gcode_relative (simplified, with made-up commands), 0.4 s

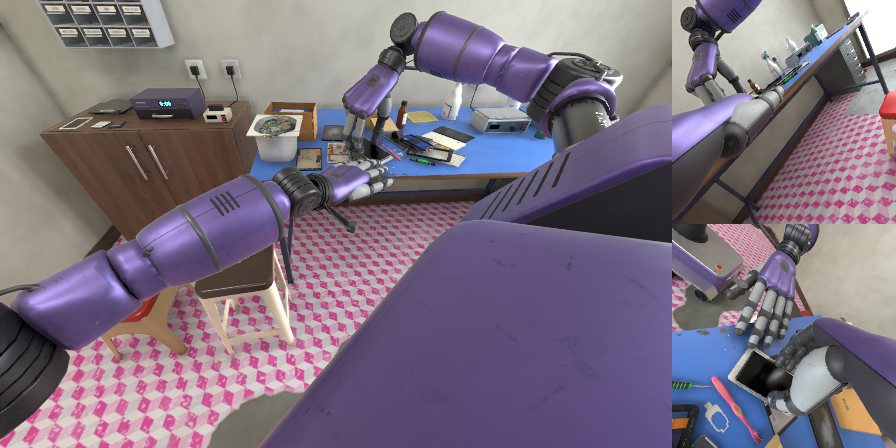R 724 -784 727, 12 -13 -98, 16 98 -11, 59, tips 24 37 218, 42 120 219, 11 124 220, -18 75 98, -39 74 89. L 587 -580 598, 4 -38 -92, -16 91 -39, 51, tips 97 -182 130, 46 -250 171, 8 -269 177, -31 -254 171, -70 -215 149. Camera 225 -62 1120, 49 -55 -68, -74 -67 1

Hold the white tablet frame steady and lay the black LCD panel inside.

T1 G91 G1 X-3.6 Y3.5 Z-2.2 A1.2 B0.5 C0.2 S44.2
T2 G91 G1 X0.0 Y0.0 Z0.0 A0.0 B0.0 C0.0 S50.1
